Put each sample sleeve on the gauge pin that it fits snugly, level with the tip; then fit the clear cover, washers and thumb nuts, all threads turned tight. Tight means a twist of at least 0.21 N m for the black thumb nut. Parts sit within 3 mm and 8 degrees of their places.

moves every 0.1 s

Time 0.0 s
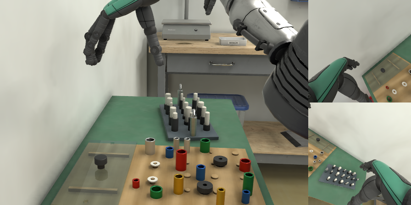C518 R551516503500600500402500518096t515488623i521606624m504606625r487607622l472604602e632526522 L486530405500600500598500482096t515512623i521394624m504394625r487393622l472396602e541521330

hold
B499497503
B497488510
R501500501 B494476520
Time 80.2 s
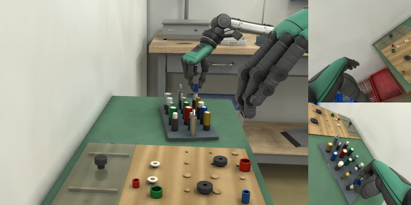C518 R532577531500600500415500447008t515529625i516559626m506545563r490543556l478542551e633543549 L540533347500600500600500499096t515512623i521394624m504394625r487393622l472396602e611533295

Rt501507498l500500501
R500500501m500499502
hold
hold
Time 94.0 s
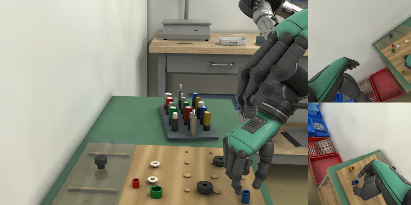C518 R543591397500600501410501456013t515527624i515566626m506543574r490540566l478539560e567508486 L540533347500600500600500499096t515512623i521394624m504394625r487393622l472396602e611533295

R500509500t500504500i500494500e499501495
R500505500500500501500t500504500i500494500e500499496
Rt500504500i501494500
Rt500504500i501493500
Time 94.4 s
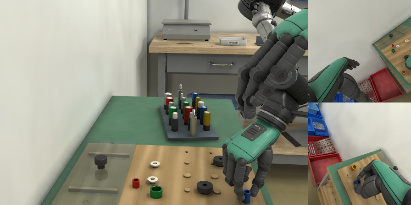C518 R543593396500600501410500456006t515531624i516560626m506544574r490540566l478539560e567508485 L540533347500600500600500499096t515512623i521394624m504394625r487393622l472396602e611533295

Rt500502500
Rt500505499i500494498m500500499
Rt501511497i502490496m500500497r500500497l501501498
R500499500t502515495i503486494
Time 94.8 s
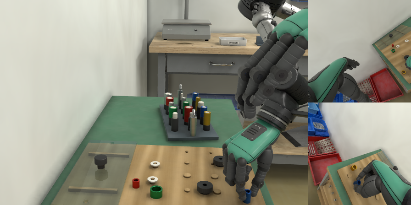C518 R543593396500600501410500456004t515531625i516557626m506544573r490540565l479539559e567508485 L540533347500600500600500499096t515512623i521394624m504394625r487393622l472396602e611533295

R500496500m500500497r500500497l501501497
R500493502t502516495i502485494m500500497r500500497
R499486509m500500497r500500497l500500498
R498480518t502515496m500500497r500500497l500500498
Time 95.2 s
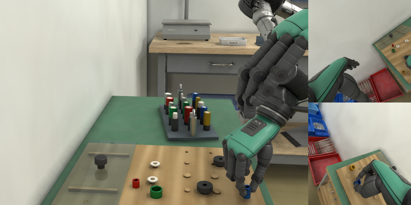C518 R543590398500600502410500456003t515532624i517557626m506544569r490540561l479540556e568507487 L540533347500600500600500499096t515512623i521394624m504394625r487393622l472396602e611533295

R495477531500499500500
R494479542500498500500m500500497r500501497l500501498e520492545
R493483549500497500500e525495550
R493486551500497499500m500500497r500501498l500501498
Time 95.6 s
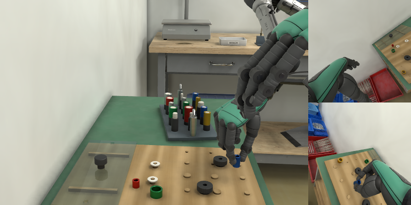C518 R540582415499600501411500453003t515532624i516557626m506544566r490541558l478541553e575504505 L540533347500600500600500499096t515512623i521394624m504394625r487393622l472396602e611533295

R493489551500497499500
R493492552500497500500i502485495m500501498r500501498l500501498
R492493552501497500500e534514543
R492493553501497500500e536516538
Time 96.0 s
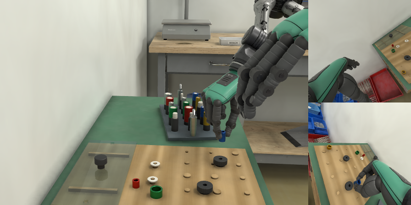C518 R536578437500600501414500450003t515533624i516557626m506545564r490542556l478542551e589509526 L540533347500600500600500499096t515512623i521394624m504394625r487393622l472396602e611533295

R492493552500497500500t502515495m500500499r499501499e536525537
R492493552500497500500e535533534
R492493553501497500500e534528526
R492494554501496500500
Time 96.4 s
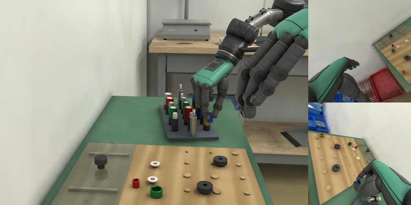C518 R533575460500600500416500446003t515533624i516557626m506545563r490543556l478542551e604521541 L540533347500600500600500499096t515512623i521394624m504394625r487393622l472396602e611533295

R491492553501496500500
R492493553501496499500
R492493552501497500500
R492494553501497500500
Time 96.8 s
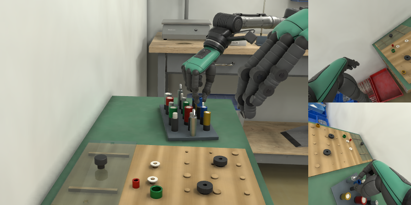C518 R529572482500600500419500441003t515533624i516557626m506545563r490543556l478542551e616530547 L540533347500600500600500499096t515512623i521394624m504394625r487393622l472396602e611533295

R492494553501497500500
R492495553501497500500
R492497553501497500500
R492500553501497500500
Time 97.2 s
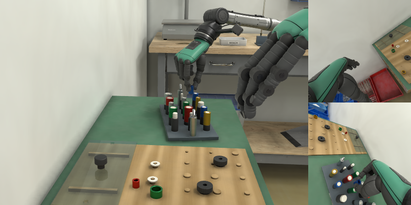C518 R525570505500600500422500437003t515533624i516557626m506545563r490543556l478542551e621535548 L540533347500600500600500499096t515512623i521394624m504394625r487393622l472396602e611533295

R492505551501497500500
R493510548500497499500
R495512540
R496513530501499500500
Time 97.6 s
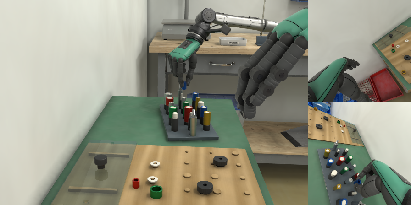C518 R522573525500600500425500434003t515533624i516557626m506545563r490543556l478542551e621535548 L540533347500600500600500499096t515512623i521394624m504394625r487393622l472396602e611533295

R497512519
R499508511
R500504504
hold
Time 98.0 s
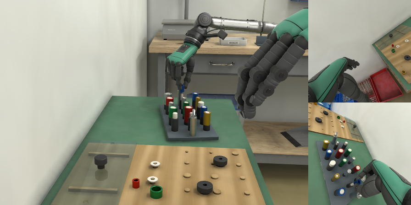C518 R521577531500600500425500434003t515533624i516557626m506545563r490543556l478542551e620536548 L540533347500600500600500499096t515512623i521394624m504394625r487393622l472396602e611533295

R500499500
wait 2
R500501500
R501503500499500500500
R501505500
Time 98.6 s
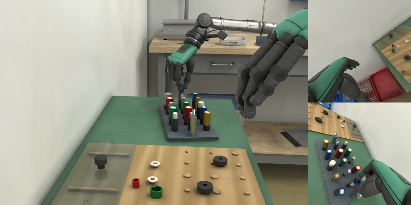C518 R521578531500600500425500434003t515533624i516557626m506545563r490543556l478542551e620536548 L540533347500600500600500499096t515512623i521394624m504394625r487393622l472396602e611533295

R500508501
R500511501
R501513500
R501511500
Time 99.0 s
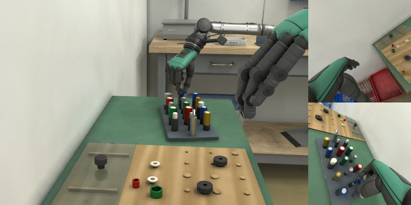C518 R521582531500600500425500434003t515533624i516557626m506545563r490543556l478542551e621536548 L540533347500600500600500499096t515512623i521394624m504394625r487393622l472396602e611533295

R500508500
hold
hold
hold
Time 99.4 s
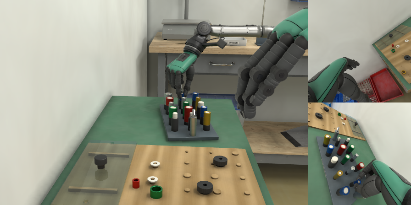C518 R521584531500600500425500434003t515533624i516557626m506545563r490543556l478542551e621537548 L540533347500600500600500499096t515512623i521394624m504394625r487393622l472396602e611533295

R501500500500498500500t501507498i501492497
R501500500500497500500t500501500i500499500
R500499500500497500500t500499500i500501500
R500498500500497500500t500499500i500501500
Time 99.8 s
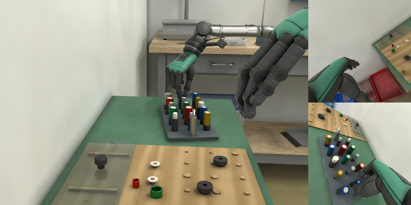C518 R521584531500600500427500432005t515532625i516559627m506545563r490543556l478542551e620536548 L540533347500600500600500499096t515512623i521394624m504394625r487393622l472396602e611533295

R500497500t500498500i500502500
R500493500500499500500t500498500i499503500
R499484498t500492500i499510499m500499504r500500503l501498502
R498476494i499510499r500499503l500499503
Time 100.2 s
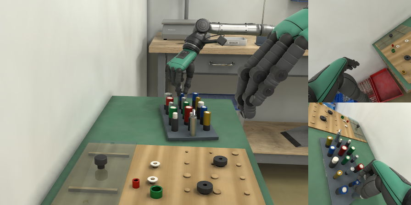C518 R521581531500600500429500430010t515528625i515563626m507544564r490542556l478542551e619536548 L540533347500600500600500499096t515512623i521394624m504394625r487393622l472396602e611533295

R495476484500499500500t500496500i500507499m500499508r500498507l501498505
R493482472500497500500r500500504l500499503
R489490459500496500500m500501504r500499503
R486497450500495500500m500500502r500500502l500500502
